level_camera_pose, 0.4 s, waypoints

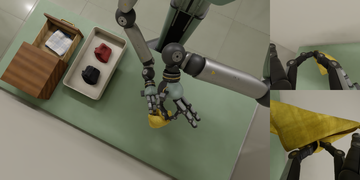R 99 792 -12, 10 -24 -97, -2 -97 24, 0, tips 0 0 139, 23 99 132, 0 16 145, -23 49 147. L 126 585 -20, 0 50 -87, -84 47 27, 0, tips 0 4 145, 23 -102 129, 0 -12 144, -23 -104 128. Base. Camera 1783, 0 99 14, 100 0 0
R525698247510476403498403524000t500500500i500500500m500500500r500500500 L532646245500550413416547527000t500500500i500500500m500500500r500500500 B500500500

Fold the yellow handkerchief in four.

Rt500504498m500485494 L532646245501550413416547527000t500489494m500514494
